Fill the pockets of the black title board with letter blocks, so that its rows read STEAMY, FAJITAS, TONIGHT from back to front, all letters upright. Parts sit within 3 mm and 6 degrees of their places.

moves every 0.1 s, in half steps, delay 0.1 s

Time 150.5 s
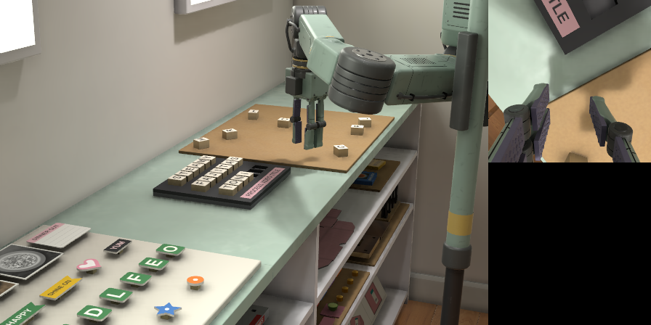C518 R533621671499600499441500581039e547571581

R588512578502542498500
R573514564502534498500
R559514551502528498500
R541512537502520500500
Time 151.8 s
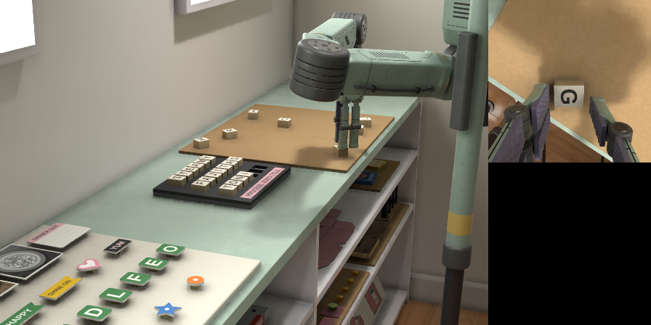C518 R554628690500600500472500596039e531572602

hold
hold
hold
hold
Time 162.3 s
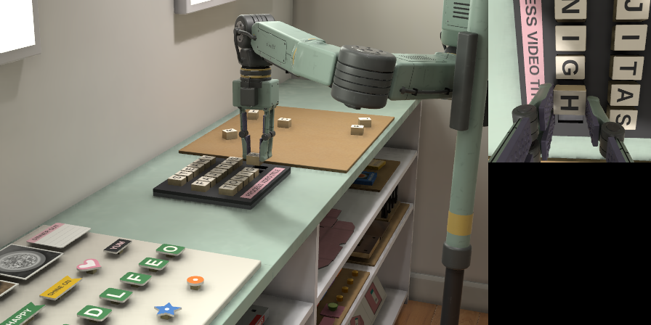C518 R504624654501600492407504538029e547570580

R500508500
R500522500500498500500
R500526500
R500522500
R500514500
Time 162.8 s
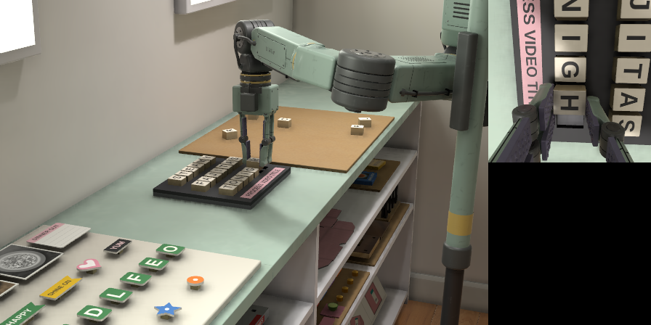C518 R504627654501600492407504537029e547571580

R500512500
R500508500
hold
R500502500
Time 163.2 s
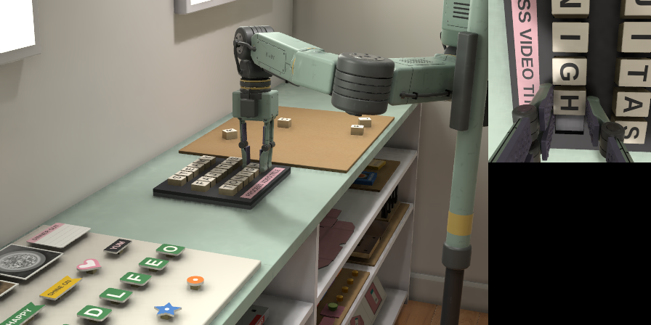C518 R504630654501600492407504537029e547572580

hold
hold
R500500500500500500510
hold
hold
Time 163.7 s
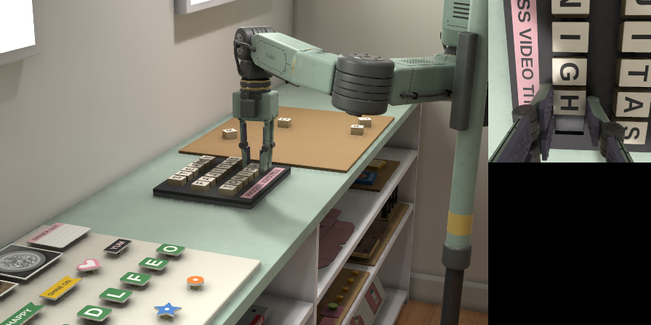C518 R504630654501600492407504537031e547572580

hold
hold
hold
R500494500
R500480500
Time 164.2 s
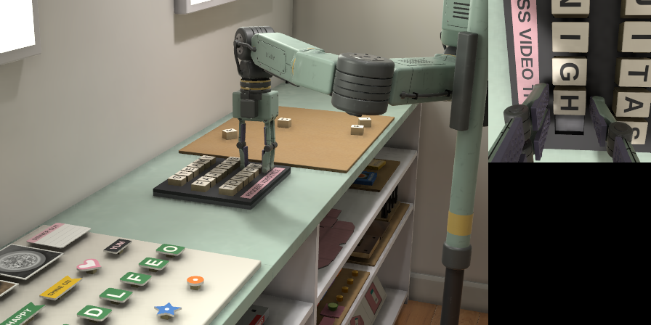C518 R504630654501600492407504537039e547572580

R500468506500502500500
R500464520500506500500
R499468544502514500500
R500478572502524500500
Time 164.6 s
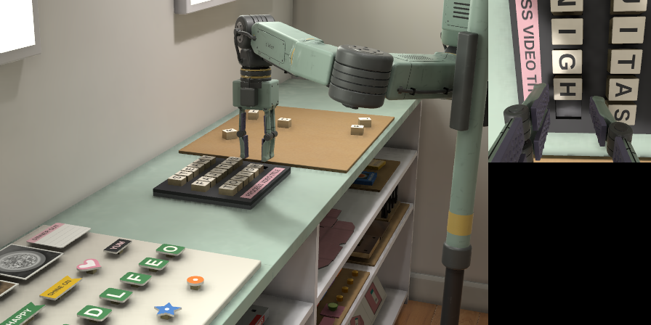C518 R504623657501600492408504539039e546570581

R500486600502534498500
R499494620502540498500
R499500628504542500500
R501500632504544500500
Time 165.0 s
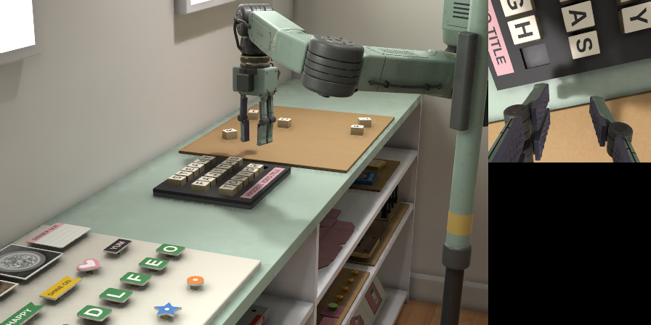C518 R504621678500600493421504561039e536568595

R499500630504544500500
R499500632504546502500
R499500628504544502500
R501500630504544502500
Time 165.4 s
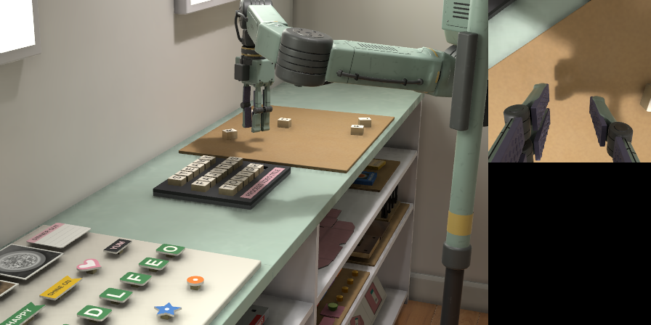C518 R504621705498600496444503583039e525568617

R499500632504544502500
R499502628504544502500
R499502628504544502500
R499504630504544504500
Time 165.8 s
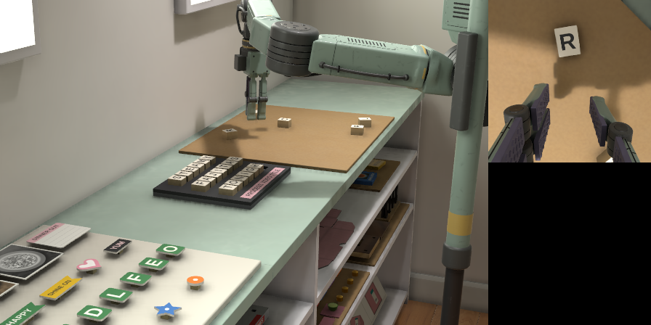C518 R504621732497600498473501596039e521568642

R499506630504544504500
R499510624504542504500
R498512612504538504500
R498514592502530504500
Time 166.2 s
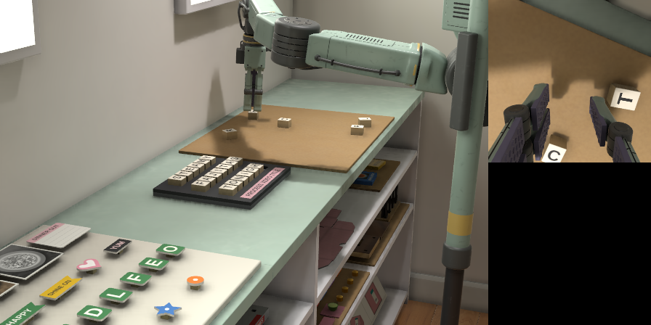C518 R504622759496600501504499600039e525569668

R497512566502522504500
R497510544502516504500
R496506522
R498502510
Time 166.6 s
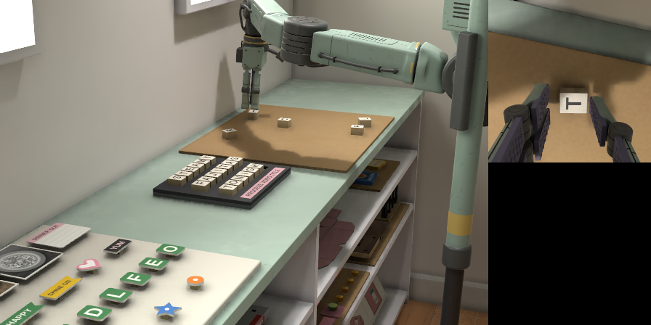C518 R504624772494600502519499598039e530571683

hold
hold
hold
hold
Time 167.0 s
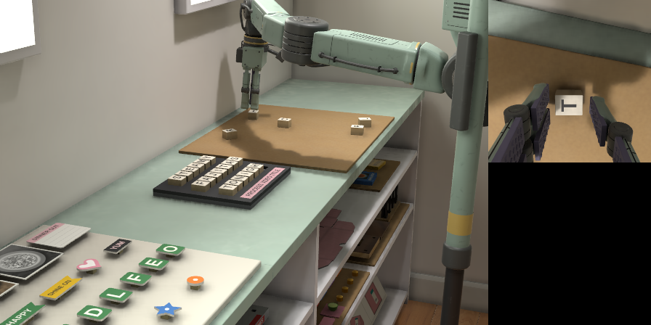C518 R503625772493600502519499598039e531571684

R500516500
R500530500500502500500
R498530498
R500518498500500500461
R500506500
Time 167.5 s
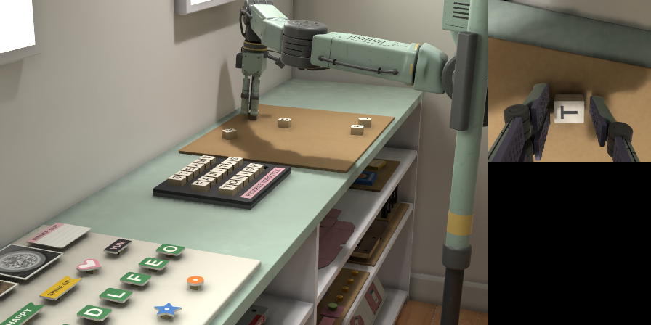C518 R503629772493600502520499598039e530573684

hold
hold
hold
hold
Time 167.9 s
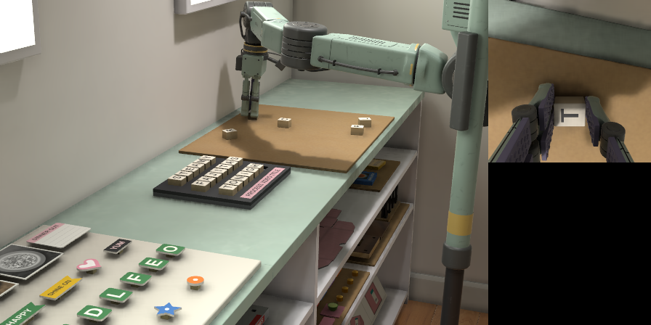C518 R503630772493600502519499598030e530574684

R500498500
R500482500
R500464498
R500456490502490500500
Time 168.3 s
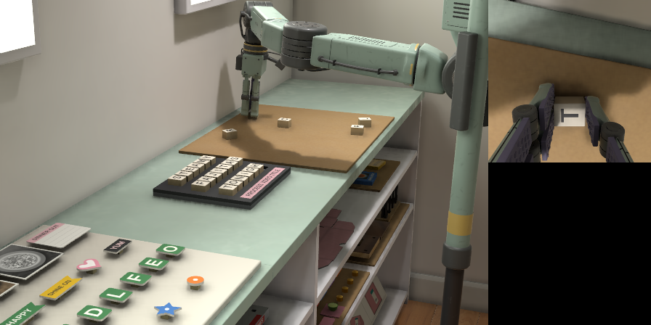C518 R503629772493600502519499598029e530573683

R500460478502476498500
R501468460502452496500
R501478440504430496500
R502490422506412494500e470500417
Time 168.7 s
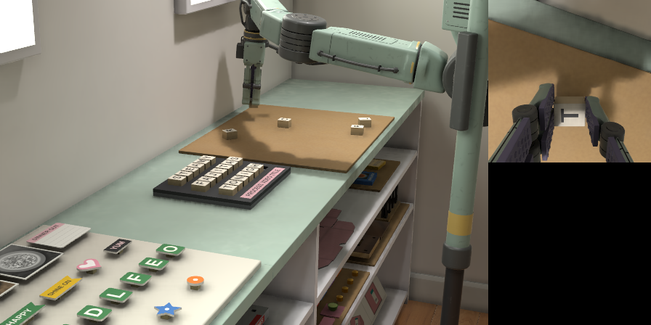C518 R503620768494600503501497600029e529569679

R502496412506400494500e470508409
R502500406504394492500e476504405
R502500408504394492500
R502502406504392492500
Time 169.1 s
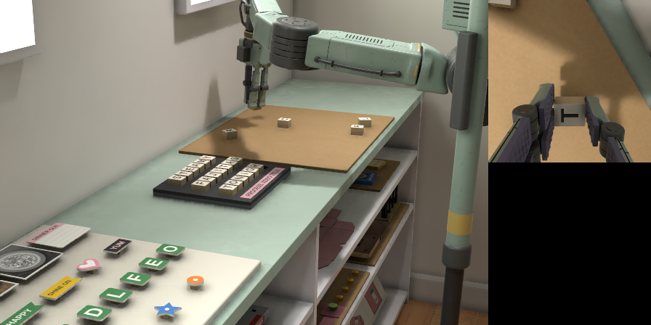C518 R504619751494600504438494578029e523569660

R502502408504392492500
R502500406504392492500
R502500406504392492500
R502500408502392490500
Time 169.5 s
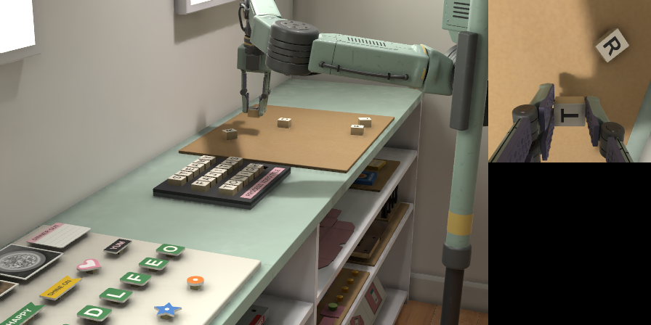C518 R505619731496600504401496512029e521568640

R502502408502392490500
R502500410500394492500
R502500408500394492500
R502500406500392492500e528494415
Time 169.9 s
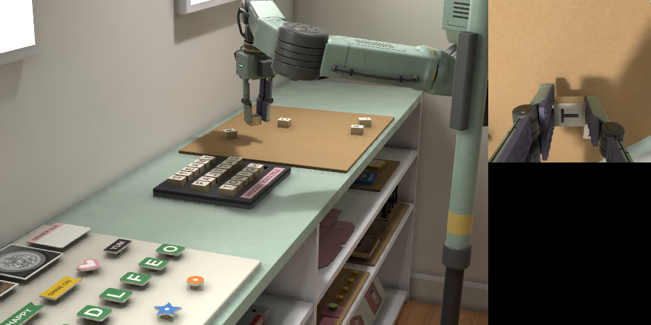C518 R505619713498600505420502440029e524566621

R502500408500394492500
R502500410500392490500
R504500410500394490500
R502502408498394492500
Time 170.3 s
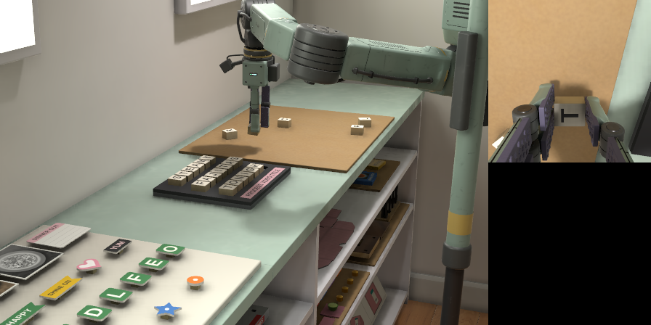C518 R506619693500600505486505401029e532564603

R502506406498392492500
R502510412498398490500
R502512416498402490500
R502514430498416492500
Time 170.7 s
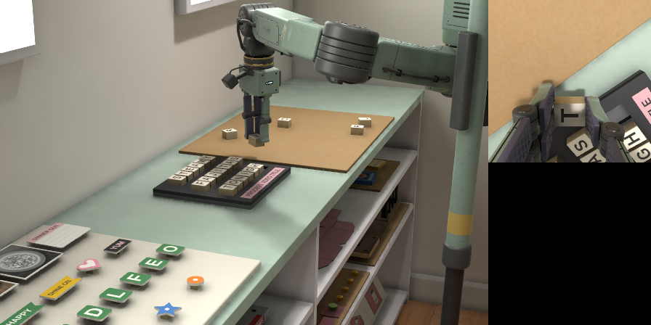C518 R507620674502600506558504419029e542561588

R503514442496432494500e535496465
R501512460498454496500
R501508474498470498500
hold
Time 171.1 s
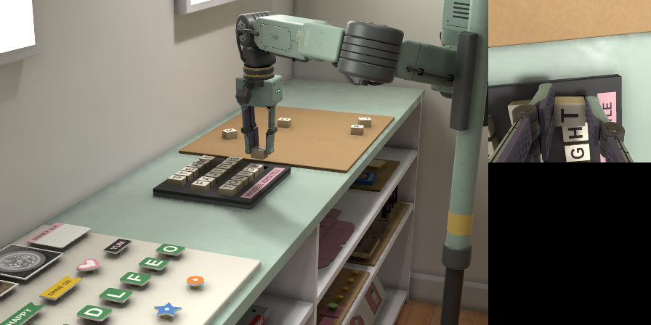C518 R507623662504600506590499457029e550559580

hold
hold
R500514500500498500500
R500526500
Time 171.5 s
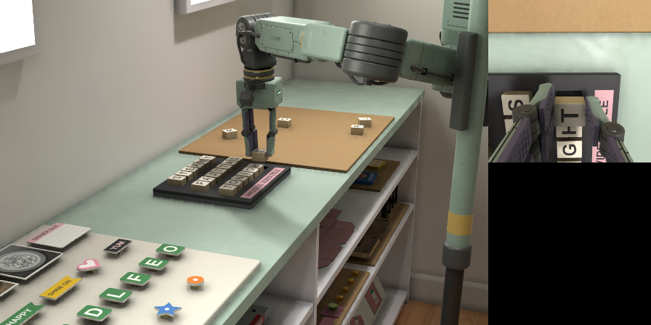C518 R507623660504600506593499462029e551559579

R500526500500498500500
R500516500
R500512500
R500510500
